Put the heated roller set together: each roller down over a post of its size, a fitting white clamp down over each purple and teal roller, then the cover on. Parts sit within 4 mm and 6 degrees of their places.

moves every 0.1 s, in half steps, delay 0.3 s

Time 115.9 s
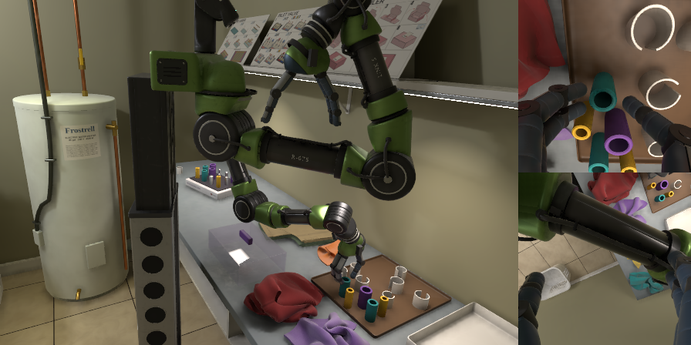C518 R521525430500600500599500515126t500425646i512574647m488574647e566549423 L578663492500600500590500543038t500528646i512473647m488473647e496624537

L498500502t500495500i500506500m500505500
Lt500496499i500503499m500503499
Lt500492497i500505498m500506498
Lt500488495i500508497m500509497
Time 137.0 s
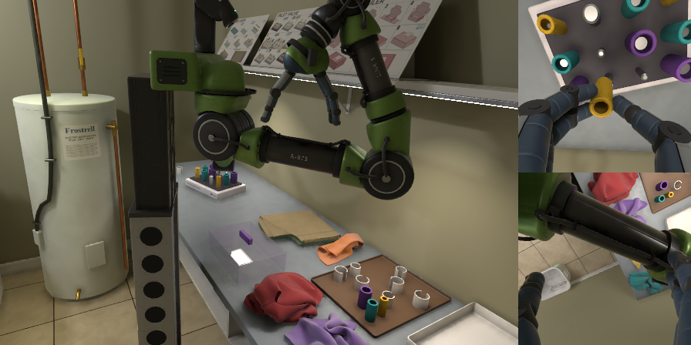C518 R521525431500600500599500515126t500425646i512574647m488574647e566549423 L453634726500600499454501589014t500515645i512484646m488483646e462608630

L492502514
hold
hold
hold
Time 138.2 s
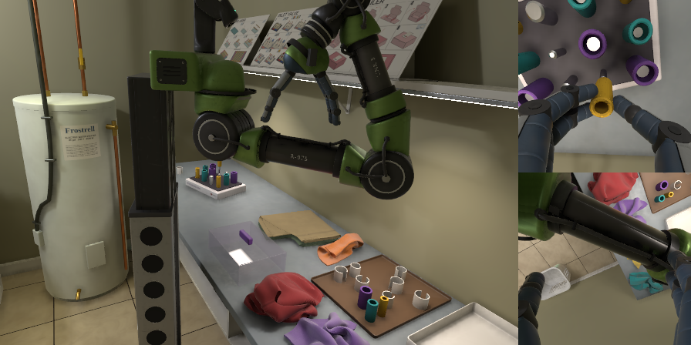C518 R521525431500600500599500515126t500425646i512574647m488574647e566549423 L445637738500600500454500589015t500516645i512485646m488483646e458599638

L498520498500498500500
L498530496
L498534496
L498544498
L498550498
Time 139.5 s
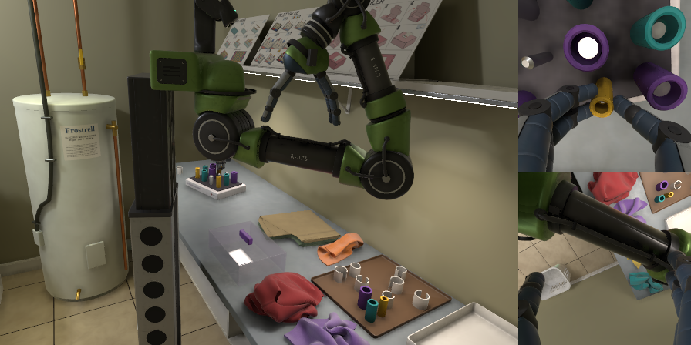C518 R521525431500600500599500515126t500425646i512574647m488574647e566549423 L445654738500600499453501588015t500516645i512485646m488483646e458601637

Lt500495498i500504499m500506498
L498494498t500498500i500501500m500502500
L498480498t500501500i500499500m500499500
L500462494t500502500i500498500m500498500
L511442476502502500500t500503500i500497500m500497500
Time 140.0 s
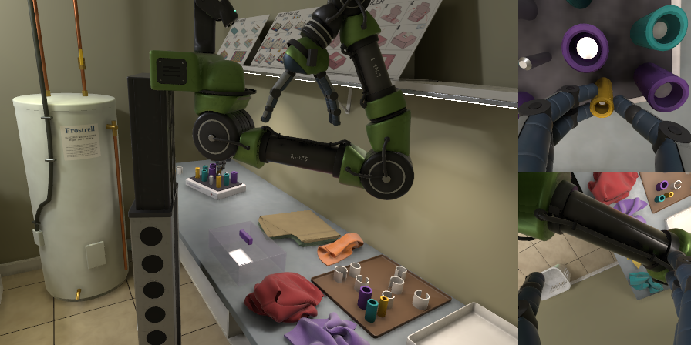C518 R521525431500600500599500515126t500425646i512574647m488574647e566549423 L445654738500600500453500589015t500516645i512485646m488483646e458601637

L527432449500506500500t500499500i500500499m500500499
L544448417500512500500t500504500i500496500m500496500
L557470392498518500500t500509498i500488500m500488500
L564492378500520500500t500512500i500488501m500489501
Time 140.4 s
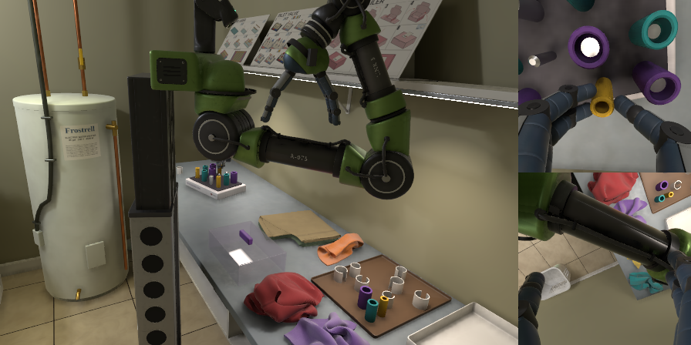C518 R521524431500600500599500515126t500425646i512574647m488574647e566549423 L446649738500600500454500589020t500519645i512483646m488481646e458602636

L566500376498520500500t500508500i500491501
L564506376498520500500
L564508376498520498500
L564508376498520498500i500499500m500499500
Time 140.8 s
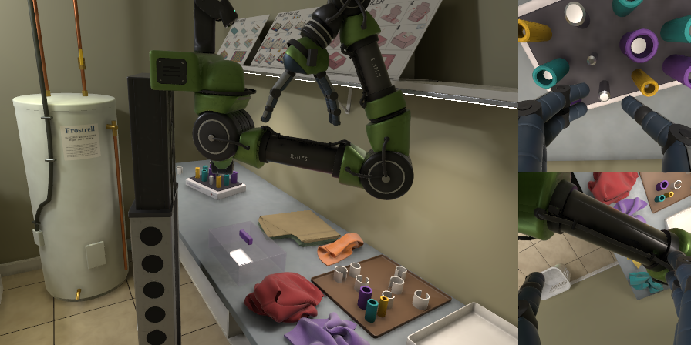C518 R521525431500600500599500515126t500425646i512574647m488574647e566549423 L454642722499600501461499592039t500529645i512474646m488472646e462614623

L566508376498520498500
L566506376498520500500
L566508376498520500500
L564508376498518500500
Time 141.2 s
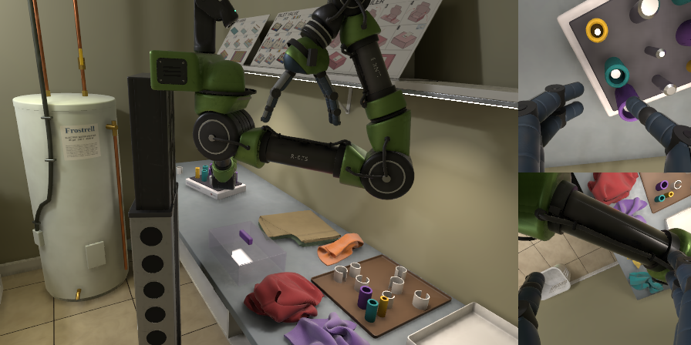C518 R521525431500600500599500515126t500425646i512574647m488574647e566549423 L466644701500600501472499596045t500532645i512470647m488470647e465625606

L564508378498518500500
L564508378498518498500
L566508378498520498500
L566508378498520498500
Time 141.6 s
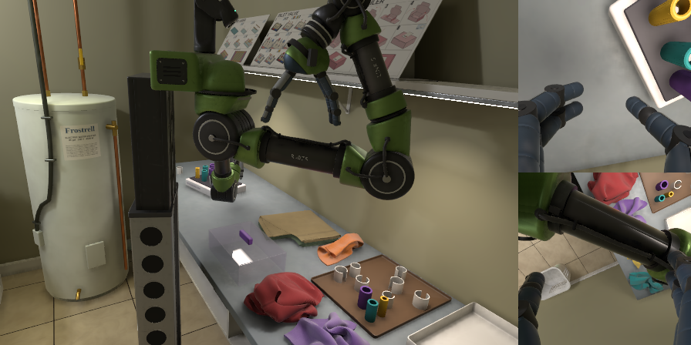C518 R521525431500600500599500515126t500425646i512574647m488574647e566549423 L478645680499600501484499599045t500532645i512470647m488469647e467632588

L566508378498520500500
L564508378498520500500
L564508378498520500500
L564508378498520498500
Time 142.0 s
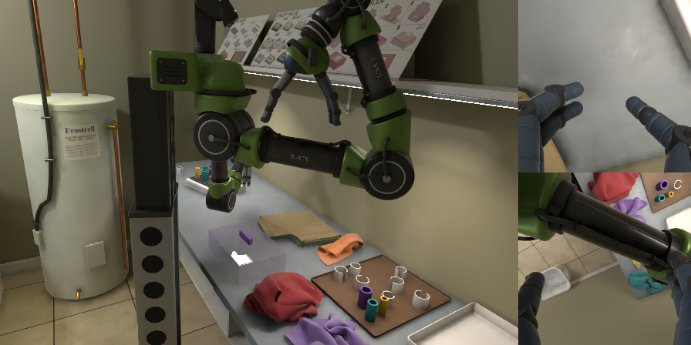C518 R521525431500600500599500515126t500425646i512574647m488574647e566549423 L490646659500600501495499600045t500532645i512470647m488469647e465634572

L564508378498518498500
L564508380498518498500
L564508380498518498500
L566508380498520498500
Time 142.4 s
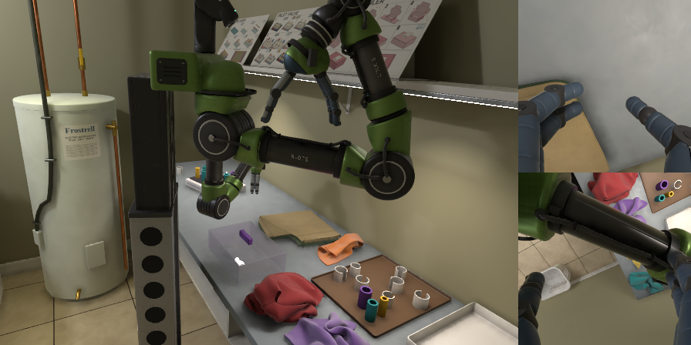C518 R521525431500600500599500515126t500425646i512574647m488574647e566549423 L501647638499600501507499600045t500532645i512470647m488469647e458634558

L566510380498520500500
L566510378498520500500
L566508378498520500500
L566508378498520498500
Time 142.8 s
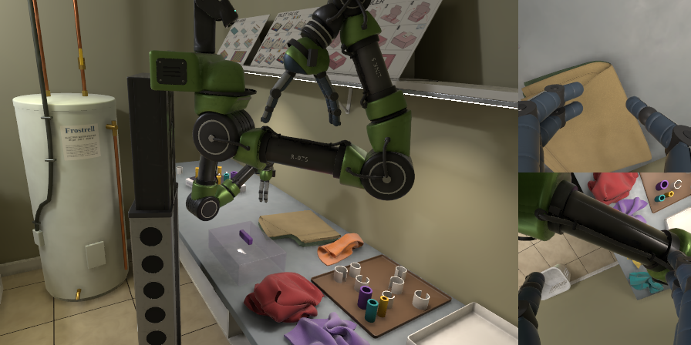C518 R521525431500600500599500515126t500425646i512574647m488574647e566549423 L513648617500600501518499598045t500532645i512470647m488469647e449633554

L566508380498518498500
L566508380498518498500
L566508378498518500500
L566508378498520500500
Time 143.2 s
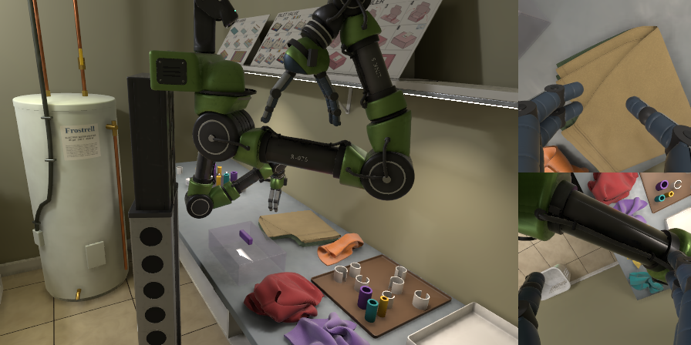C518 R521525431500600500599500515126t500425646i512574647m488574647e566549423 L524650597499600501529499596045t500532645i512469647m488469647e445633560

L566508378498520500500
L566508378496520498500
L566508378496520498500
L566506378498520500500
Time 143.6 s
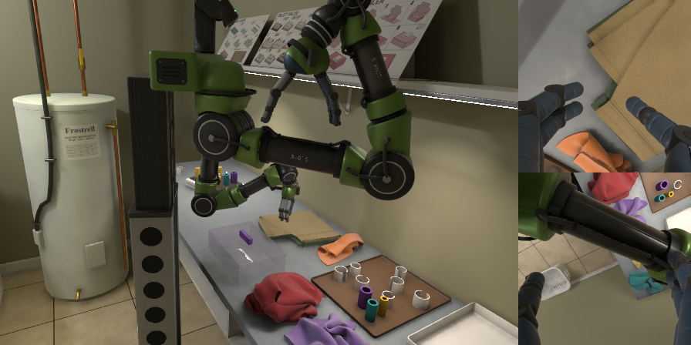C518 R521525431500600500599500515126t500425646i512574647m488574647e566549423 L536651576499600502539499592045t500532645i512469647m488469647e452634565

L566506378498520500500
L566506378498518500500
L566506378498518500500
L566506378498518498500
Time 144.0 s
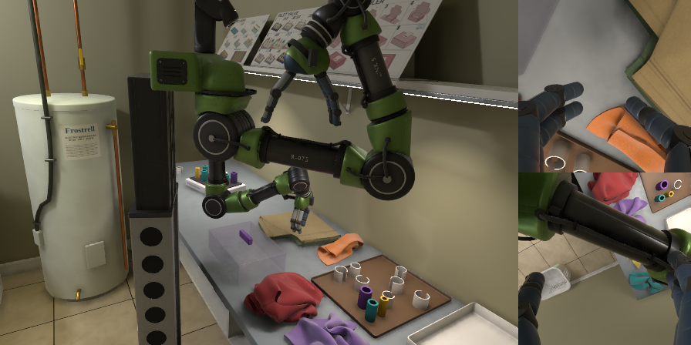C518 R521525430500600500599500515126t500425646i512574647m488574647e566549423 L548653555500600501550499587045t500532645i512469647m488469647e465635564

L566506378498520498500
L566506380498520498500
L564506380498520500500
L564506380498520500500
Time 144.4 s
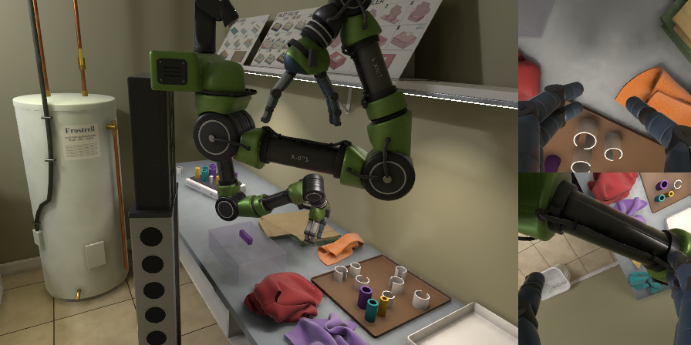C518 R521525430500600500599500515126t500425646i512574647m488574647e566549423 L560654534499600501559500581045t500532645i512470647m488469647e479633556

L564508380498520500500
L566508380498520498500
L565508382498518498500
L563508384498516498500
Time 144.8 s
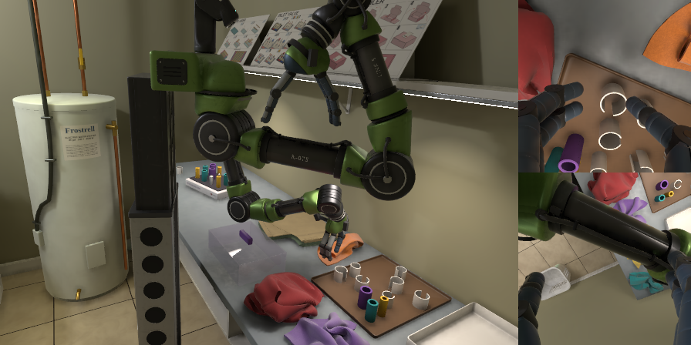C518 R521525430500600500599500515126t500425646i512574647m488574647e566549423 L571655513499600501568500573045t500532645i512469647m488469647e491628545

L559508390498514498500
L547506411498512498500
L534504435498508498500
L519502465
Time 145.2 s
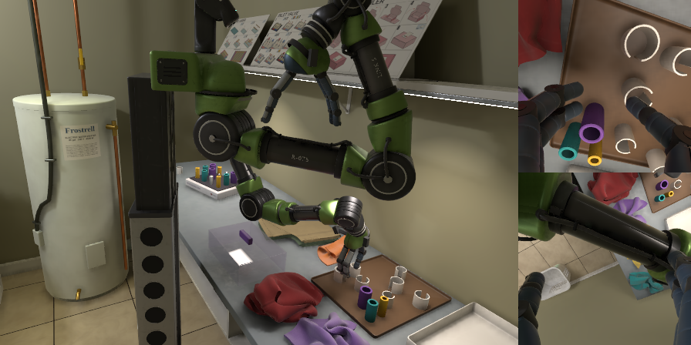C518 R521525430500600500599500515126t500425646i512574647m488574647e566549423 L583657493499600501576500565045t500532645i512470647m488469647e503619532

hold
hold
hold
hold
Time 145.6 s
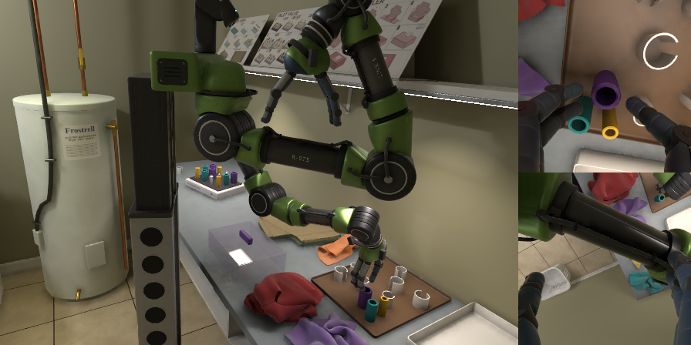C518 R521525430500600500599500515126t500425646i512574647m488574647e567549423 L590658479499600501579500561045t500532645i512469647m488469647e510611524

hold
hold
hold
L496498504
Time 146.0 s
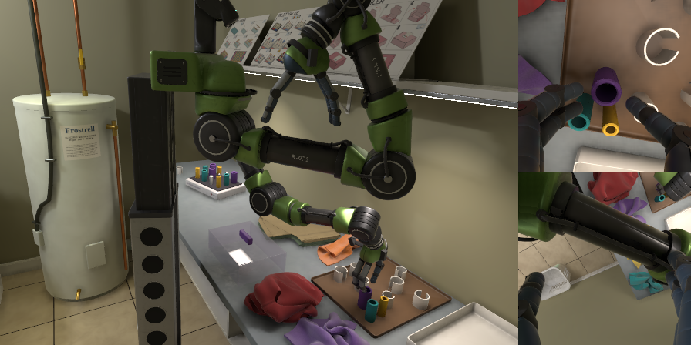C518 R521525431500600500599500515126t500425646i512574647m488574647e567549423 L591658479500600500580500561045t500532645i512470647m488469647e510610524

hold
hold
hold
L498500502
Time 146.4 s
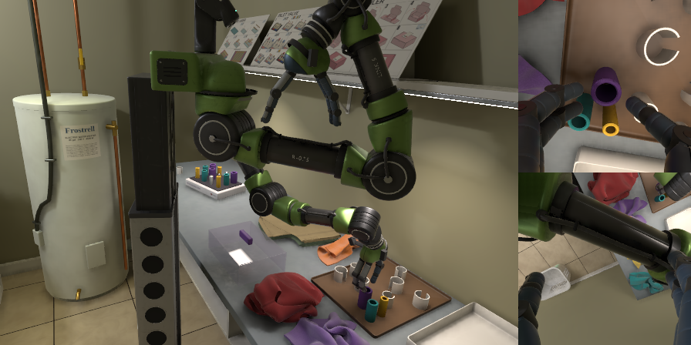C518 R521525430500600500599500515126t500425646i512574647m488574647e567549423 L591658479500600500580500561045t500532645i512470647m488469647e510610524

hold
L500506504
L502516504
L502528506
L500534504
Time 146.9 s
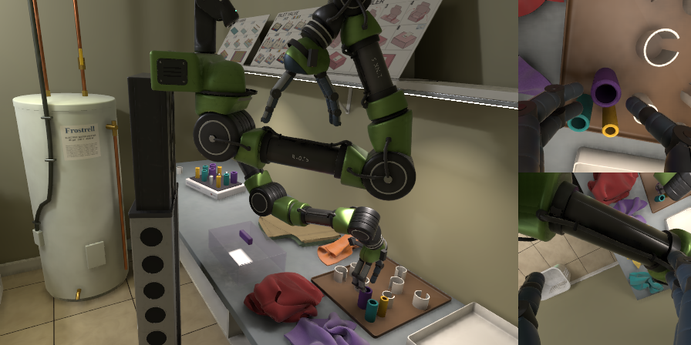C518 R521525430500600500599500515126t500425646i512574647m488574647e567549423 L591658479500600500580500561045t500532645i512470647m488469647e510611524

L498532502
L498522502
L498512502t500495500i500505500m500505500
L498504502
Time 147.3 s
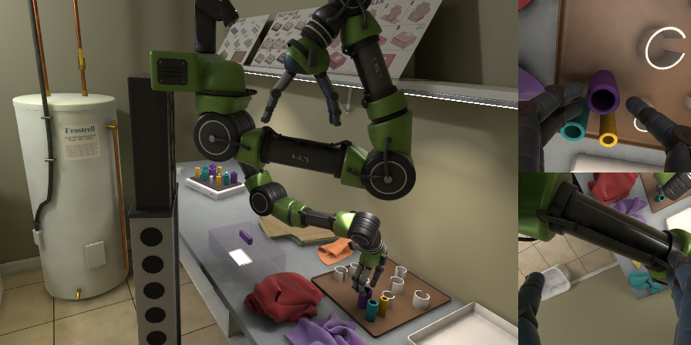C518 R521525430500600500599500515126t500425646i512574647m488574647e567549423 L591663480500600500579500561045t500532645i512469647m488469647e510611524

L496502502t500495500i500505500m500505500
Lt500495500i500505500m500505500
Lt500498500i500502500m500502500
Lt500495499i500504499m500504499
